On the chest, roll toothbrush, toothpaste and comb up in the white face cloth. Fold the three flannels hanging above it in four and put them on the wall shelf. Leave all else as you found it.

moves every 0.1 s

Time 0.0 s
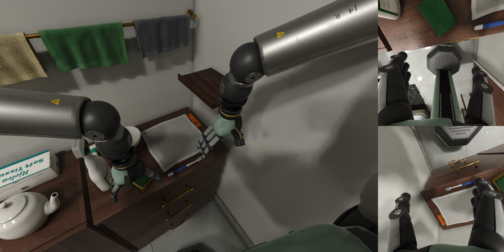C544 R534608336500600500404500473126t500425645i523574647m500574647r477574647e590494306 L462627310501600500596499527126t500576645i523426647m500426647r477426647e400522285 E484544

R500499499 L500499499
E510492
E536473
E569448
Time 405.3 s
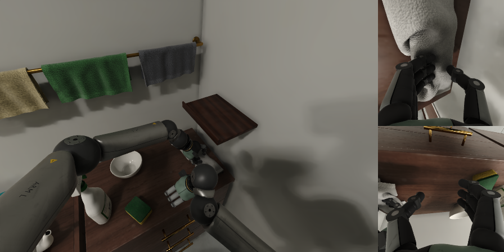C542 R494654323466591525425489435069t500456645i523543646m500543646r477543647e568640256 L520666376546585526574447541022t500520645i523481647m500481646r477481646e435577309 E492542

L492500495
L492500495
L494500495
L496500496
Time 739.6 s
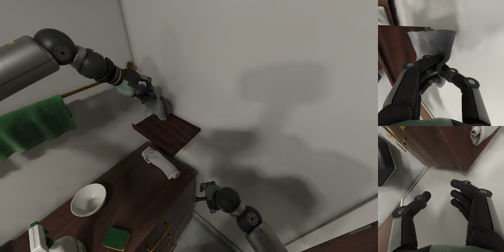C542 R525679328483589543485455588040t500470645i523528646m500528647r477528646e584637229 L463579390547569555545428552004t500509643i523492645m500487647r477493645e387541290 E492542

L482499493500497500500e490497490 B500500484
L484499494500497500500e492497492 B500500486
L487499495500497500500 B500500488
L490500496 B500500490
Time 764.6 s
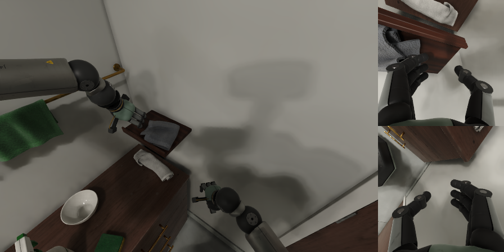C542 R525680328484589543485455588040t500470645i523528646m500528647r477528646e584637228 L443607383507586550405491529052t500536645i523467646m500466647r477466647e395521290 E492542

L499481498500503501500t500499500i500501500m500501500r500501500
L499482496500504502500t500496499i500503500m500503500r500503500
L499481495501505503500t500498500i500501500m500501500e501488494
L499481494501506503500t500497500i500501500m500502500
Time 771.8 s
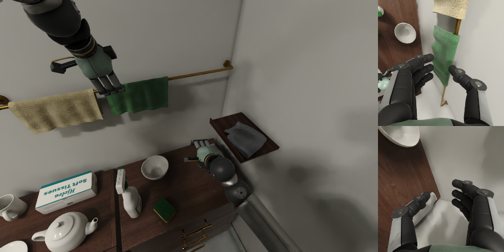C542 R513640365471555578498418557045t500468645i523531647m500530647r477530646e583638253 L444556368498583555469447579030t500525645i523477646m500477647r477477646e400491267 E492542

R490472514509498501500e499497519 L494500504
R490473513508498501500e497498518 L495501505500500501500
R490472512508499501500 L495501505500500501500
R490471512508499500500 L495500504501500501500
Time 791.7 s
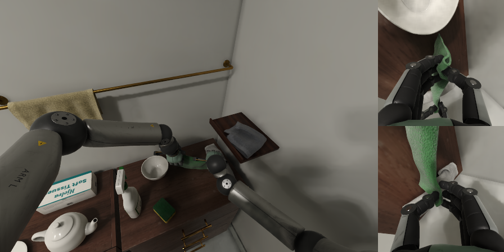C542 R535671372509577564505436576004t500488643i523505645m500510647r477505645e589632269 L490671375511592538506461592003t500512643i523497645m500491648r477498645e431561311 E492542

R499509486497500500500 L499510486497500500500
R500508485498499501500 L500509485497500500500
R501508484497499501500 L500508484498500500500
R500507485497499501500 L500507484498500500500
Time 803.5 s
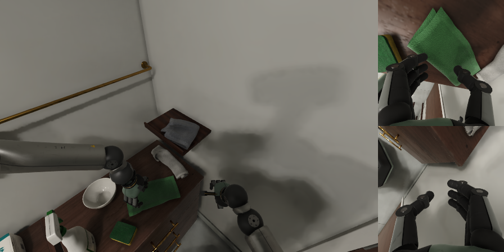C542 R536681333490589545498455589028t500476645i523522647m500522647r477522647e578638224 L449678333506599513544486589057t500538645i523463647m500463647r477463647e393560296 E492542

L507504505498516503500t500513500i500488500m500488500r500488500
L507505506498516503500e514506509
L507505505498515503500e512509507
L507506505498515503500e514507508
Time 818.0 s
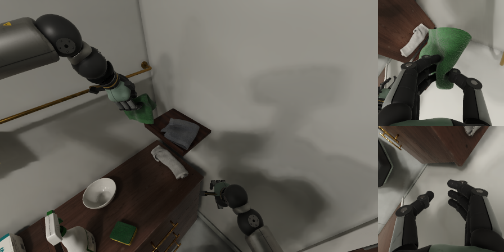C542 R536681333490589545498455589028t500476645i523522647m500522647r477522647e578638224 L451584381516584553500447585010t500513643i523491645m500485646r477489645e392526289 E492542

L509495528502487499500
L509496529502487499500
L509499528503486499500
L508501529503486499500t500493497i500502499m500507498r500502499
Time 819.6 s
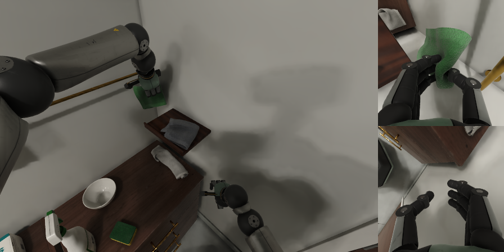C542 R536681333490589545498455589028t500476645i523522647m500522647r477522647e577638223 L459590415487579560455441568009t500512644i523491645m500485647r477490645e431531309 E492542

hold
hold
hold
hold
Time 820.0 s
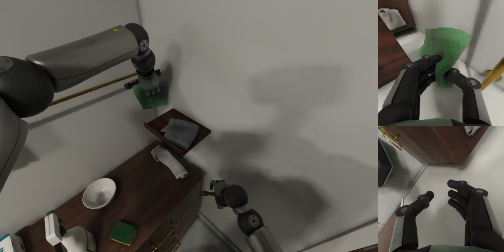C542 R536681332490589545498455589028t500476645i523522647m500522647r477522647e577638223 L459590415487579560455441568009t500512644i523491645m500485647r477490645e431531309 E492542

hold
hold
hold
hold
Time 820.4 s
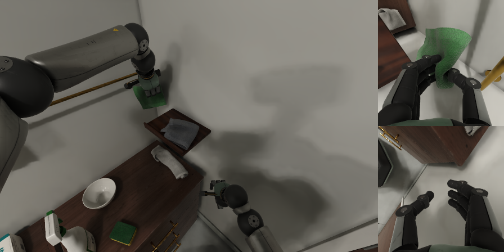C542 R536681332490589545498455589028t500476645i523522647m500522647r477522647e577638223 L459590415487579560455441568009t500512644i523491645m500485647r477490645e431531309 E492542

hold
hold
L499503498
L499507499
L499512499500499500500
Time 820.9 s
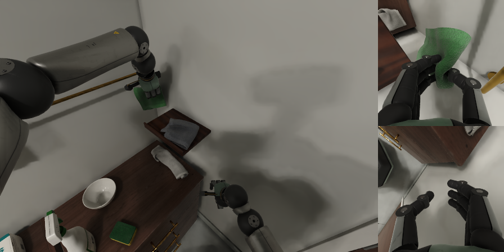C542 R536681333490589545498455589028t500476645i523522647m500522647r477522647e577638223 L459592416487579560455441567009t500512644i523491645m500485647r477490645e430532309 E492542

L499515499
L499516498500499500500
L498517498
L499517498500499500500
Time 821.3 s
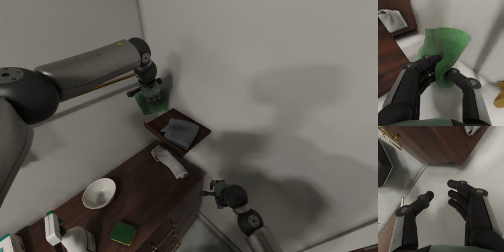C542 R536681332490589545498455589028t500476645i523522647m500522647r477522647e577638223 L458600416486579559455441567009t500512644i523491645m500485647r477490645e430536310 E492542

L500517498500498500500
L502516496501498501500
L504514494
L507512491501499501500
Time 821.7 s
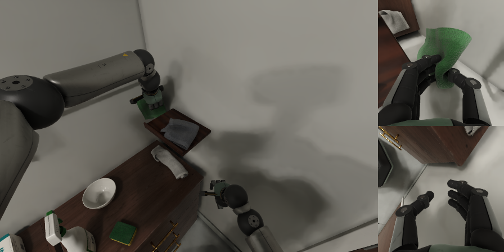C542 R536681332490589545498455589028t500476645i523522647m500522647r477522647e577638223 L460608414483579560454440566009t500512644i523491645m500485647r477490645e430540311 E492542

L510509489501498502500e507502501
L512506488501498502500
L513503487502498502500
L513501486502498502500
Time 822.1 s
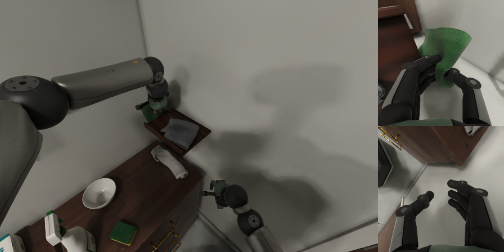C542 R536681332490589545498455589028t500476645i523522647m500522647r477522647e577638223 L464610410480577560454438564009t500513644i523491645m500485647r477490645e432540311 E492542

L513499486502497502500
L513499487502496503500i500502499
L514499487501496503500
L514499487501497503500
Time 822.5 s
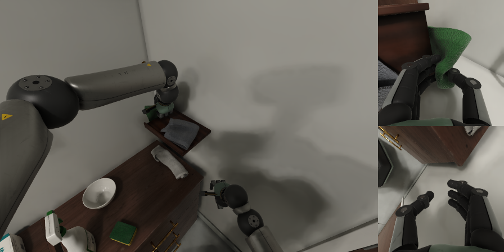C542 R536681333490589545498455589028t500476645i523522647m500522647r477522647e577638223 L471610404473575561453434559009t500513644i523492645m500485647r477490645e437540312 E492542

L514499487502497502500
L514498487502497502500
L512498487502497503500e519494499
L512497487502497503500e522489498
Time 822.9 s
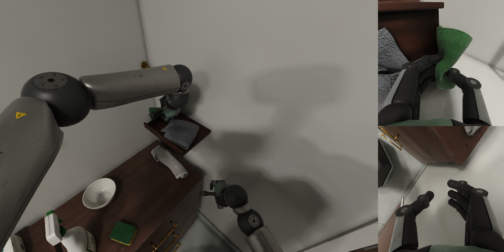C542 R536681332490589545498455589028t500476645i523522647m500522647r477522647e577638223 L477610399468572562454431556009t500513644i523492645m500485647r477490645e444539312 E492542

L513496487501497502500e523490498
L513495487501497502500m500507498e522491497
L511496488501497502500e521493497
L509496490501497502500e518494496
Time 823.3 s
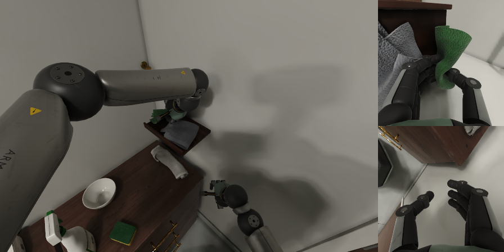C542 R536681333490589545498455589028t500476645i523522647m500522647r477522647e577638223 L483608394463569562454429553009t500513644i523492645m500486647r477490645e452534310 E492542

L506496492e514495497
Le507496498
hold
hold
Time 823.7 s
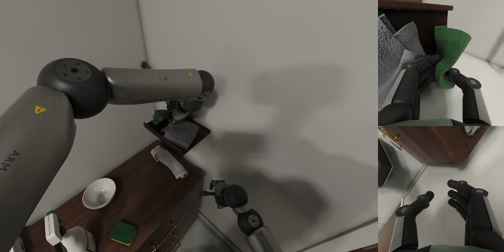C542 R536681333490589545498455589028t500476645i523522647m500522647r477522647e577638223 L484608393462569561454428552009t500513644i523492645m500486647r477490645e456532310 E492542

hold
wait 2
L499499498
L498499498
hold
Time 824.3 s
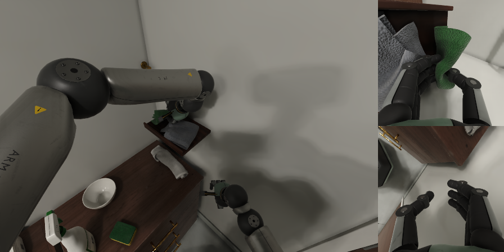C542 R536681333490589545498455589028t500476645i523522647m500522647r477522647e577638223 L484608393462569561454428552009t500513644i523492645m500486647r477490645e456532310 E492542

hold
hold
L501499497502501501500
L502500495503502501500e502496499
L504500493503503501500e503494498
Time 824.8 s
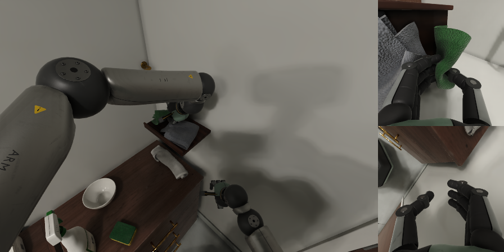C542 R536681333490589545498455589028t500476645i523522647m500522647r477522647e577638223 L484608392462568563455427551009t500513644i523492645m500486647r477490645e456531309 E492542

L505500492503503502500e503494497
L504501492503503502500
L503499495502502501500
L500499497501501501500
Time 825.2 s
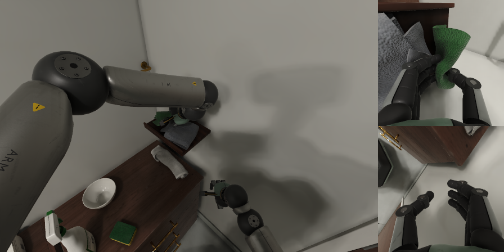C542 R536681333490589545498455589028t500476645i523522647m500522647r477522647e577638223 L487608390463564567459424550009t500513644i523492645m500486646r477491645e457529309 E492542

L499499498
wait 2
Lt500493497i500501500m500506498r500501500
Lt500499499i500496501m500502499r500497501
Lt500505500i500491501m500497500r500492501
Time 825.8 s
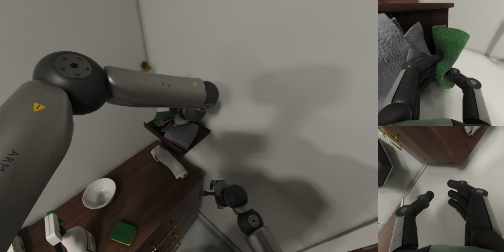C542 R536681333490589545498455589028t500476645i523522647m500522647r477522647e577638223 L487608390463564568460423550011t500514644i523490646m500485647r477489646e457529309 E492542

Lt500507501i500490501m500495500r500491501
Lt500507501i500491501r500492501
Lt500506501i500496501m500497500r500496501
Lt500502500i500499500m500499500r500499500
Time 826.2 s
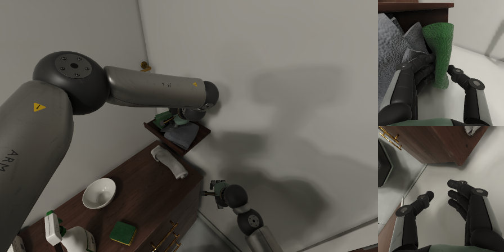C542 R536681333490589545498455589028t500476645i523522647m500522647r477522647e577638223 L487608390463564568460423550022t500521645i523481647m500481647r477481647e457529309 E492542

hold
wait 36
L501499497500501499500t500502500i500498500m500498500r500497500
L503498494500502499500t500503500i500496500m500497500r500496500
L504497492500503498500t500503500m500497500
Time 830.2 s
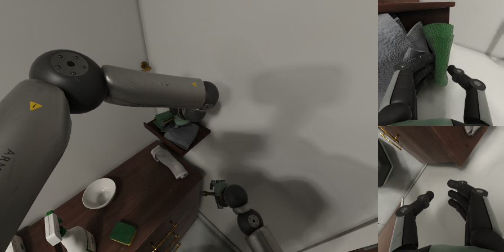C542 R536681333490589545498455589028t500476645i523522647m500522647r477522647e577638223 L488608388465564568460424551027t500523645i523479646m500478647r477478647e456529308 E492542

L506497490500504498500
L506496490500504497500e494492498
L506495490500503497500e495488496
L505493490499503496500e494487496
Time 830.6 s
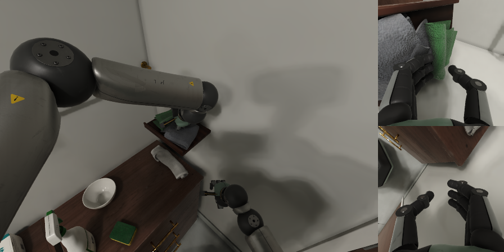C542 R536681333490589545498455589028t500476645i523522647m500522647r477522647e577638223 L491606385471565570460425553029t500524645i523477646m500477647r477477647e454525308 E492542

L505493489498503496500e492487496
L503492489498503496500
L502491490499503496500
L501491490498503496500
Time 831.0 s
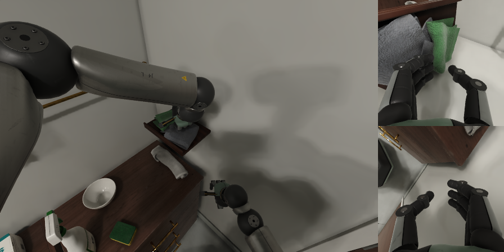C542 R536681333490589545498455589028t500476645i523522647m500522647r477522647e577638223 L493603381479569570458429557029t500524645i523477646m500477647r477477647e449520306 E492542

L500490490498502495500
L499489492498501495500
L498488493497501496500
L497488492497500496500
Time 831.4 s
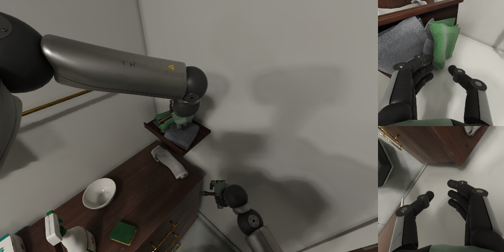C542 R536681333490589545498455589028t500476645i523522647m500522647r477522647e577638223 L493598378485573567455435561029t500524645i523477646m500477647r477477647e443516305 E492542

L496489492497500495500
L495488493497500496500
L494488493497500496500
L495488493497500496500
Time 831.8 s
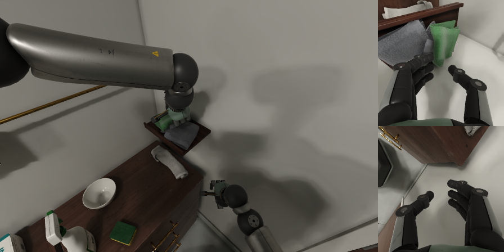C542 R536681333490589545498455589028t500476645i523522647m500522647r477522647e577638223 L491594375490576564450441563029t500524645i523477646m500477647r477477647e436514303 E492542

L495489493497500496500
L495489493497500496500
L494489493497500497500
L494490493498500497500
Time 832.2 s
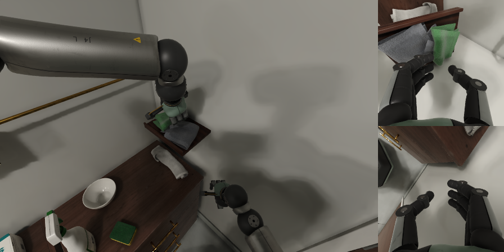C542 R536681333490589545498455589028t500476645i523522647m500522647r477522647e577638223 L490589372494579560448446566029t500524645i523477646m500477647r477477647e430512301 E492542

L495490493498500497500
L495491495498500497500
L496494496498500498500
hold
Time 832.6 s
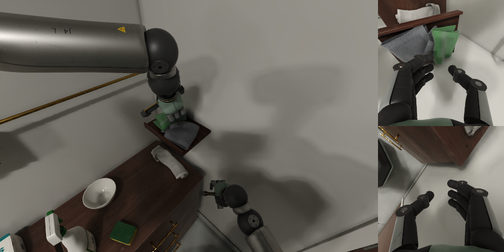C542 R536681333490589545498455589028t500476645i523522647m500522647r477522647e577638224 L488586371497581558446450567029t500524645i523477646m500477647r477477647e426511299 E492542

hold
hold
hold
L494496498500502500500
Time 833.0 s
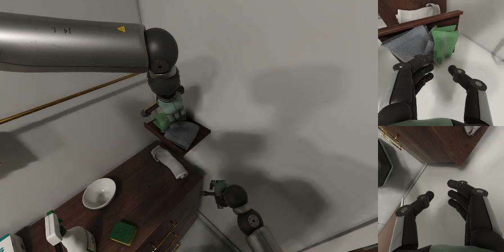C542 R536681333490589545498455589028t500476645i523522647m500522647r477522647e577638223 L488586371497581558446450568029t500524645i523477646m500477647r477477647e425511299 E492542

L488492497499505501500e487495493
L482487497499507502500
L477484496500508502500
L474483496499509502500
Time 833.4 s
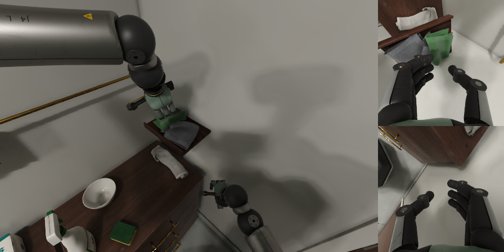C542 R536681333490589545498455589028t500476645i523522647m500522647r477522647e577638224 L479581370501582558455449574029t500524645i523477646m500477647r477477647e417508295 E492542

L474482497499510502500
L474482496499510502500
L474482496499509502500
L475482497499509503500
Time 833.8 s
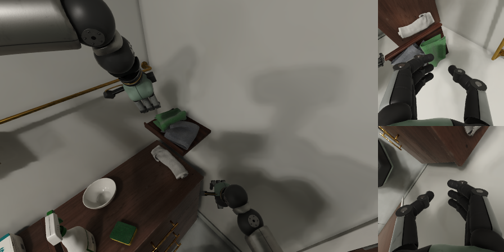C542 R536681333490589545498455589028t500476645i523522647m500522647r477522647e577638223 L469574369507583556467449579029t500524645i523477646m500477647r477477647e404507288 E492542

L475483497499510503500
L474482497499510502500e480498482
L474482497499510502500
L474482496499510503500
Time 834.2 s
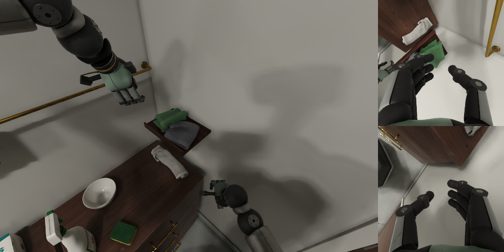C542 R536681333490589545498455589028t500476645i523522647m500522647r477522647e577638224 L457565368513584553483449584029t500524645i523477646m500477647r477477647e395507280 E492542

L475482496499509503500
L476483497499509502500
L477484497499509502500
L482487497499507502500
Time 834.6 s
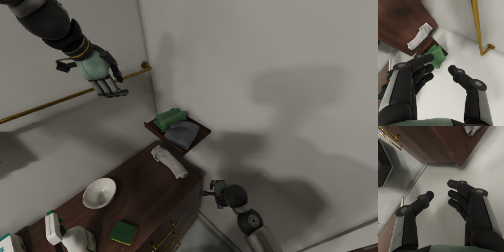C542 R536681333490589545498455589028t500476645i523522647m500522647r477522647e577638224 L447559367517585550496450586029t500524645i523477646m500477647r477477647e389507274 E492542

L488490498499505501500
L495495499
L499498499500500501500
hold
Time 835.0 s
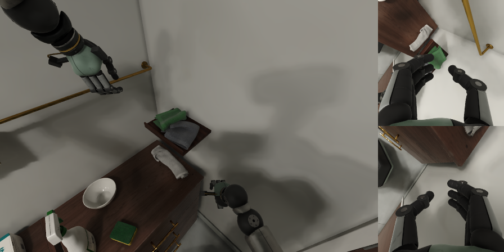C542 R536681333490589545498455589028t500476645i523522647m500522647r477522647e578638224 L443556367518585549500450587029t500524645i523477646m500477647r477477647e388507272 E492542

hold
hold
hold
L502499499
hold
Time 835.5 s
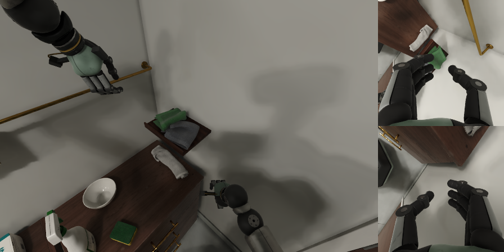C542 R536681333490589545498455589028t500476645i523522647m500522647r477522647e578638224 L444556367518585549500450587029t500524645i523477646m500477647r477477647e388506272 E492542

hold
hold
hold
L504503503499498499500t500504500i500497500m500497500r500497500
L508506508498495497500t500505500i500495500m500495500r500495500
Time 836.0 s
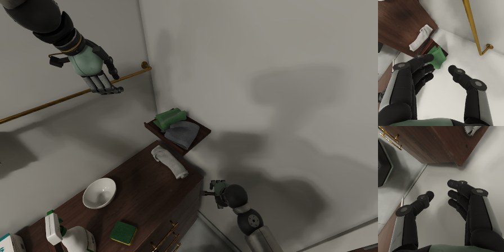C542 R536681333490589545498455589028t500476645i523522647m500522647r477522647e578638224 L444557368518586549499451587030t500525645i523477646m500477647r477477647e389506273 E492542

L512510513497492496500
L515512516497490495500t500503500
L516515518497489495500
L516515518497488494500
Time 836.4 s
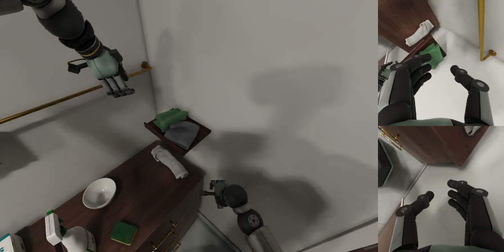C542 R536681333490589545498455589028t500476645i523522647m500522647r477522647e578638224 L449562374517587547485455588039t500529645i523472647m500472647r477473647e395508281 E492542

L515516518497488494500e519505520
L515517517497488494500
L515517517497488494500
L515517517497489494500
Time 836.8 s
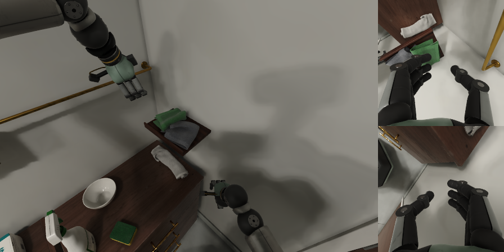C542 R536681333490589545498455589028t500476645i523522647m500522647r477522647e578638224 L457571383517588545463464585039t500530645i523472647m500472647r477472647e403511289 E492542

L515518517498489495500
L514518516498489495500
L514518516498488494500
L514519516498488494500
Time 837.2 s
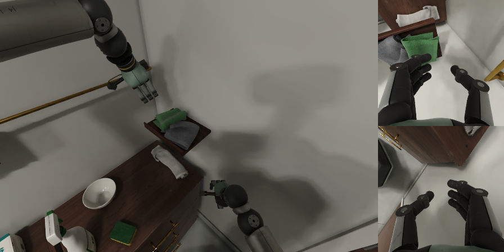C542 R536681333490589545498455589028t500476645i523522647m500522647r477522647e577638223 L463579391516588544446471579039t500530645i523472647m500472647r477472647e411517297 E492542

L514520515498489495500
L514520515499489495500
L513520515499489495500
L513520515499489495500
